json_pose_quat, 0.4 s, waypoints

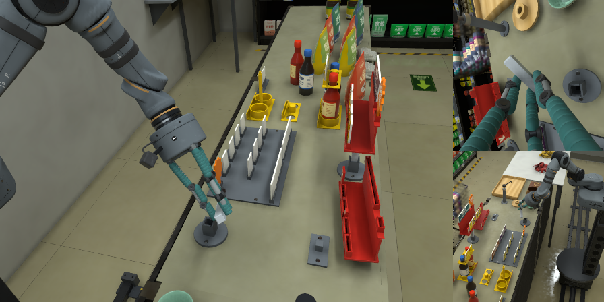R 561 258 126, 57 -33 -75, -77 -52 -36, 25. Base. Camera 761 -209 649, -28 75 -60, 95 29 -9
{"arm": {"position": [0.561, 0.258, 0.126], "rotation": [0.011, -0.798, 0.489, -0.352], "gripper": 0.025}, "base": [0.000, 0.000, 0.000]}

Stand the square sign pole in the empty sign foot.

{"arm": {"position": [0.537, 0.272, 0.143], "rotation": [0.013, -0.803, 0.317, -0.505], "gripper": 0.000}}
